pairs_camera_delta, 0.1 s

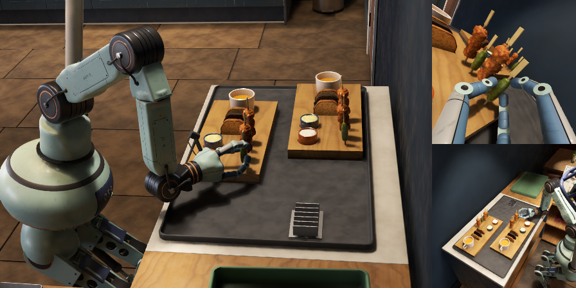R 73 21 1853, 83 -33 46, 55 26 -79, 26, tips 0 -22 147, 17 12 147, -18 10 146. Base. Camera 1837, -7 -87 -50

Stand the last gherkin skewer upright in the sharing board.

position x=+0 y=+0 z=+0 grip=+17 thumb thumb_x=+0 thumb_y=-8 thumb_z=-1 index index_x=+8 index_y=+3 index_z=+0 middle middle_x=-8 middle_y=+5 middle_z=+0 | base forward=+0 left=+0 turn_left=+0.0
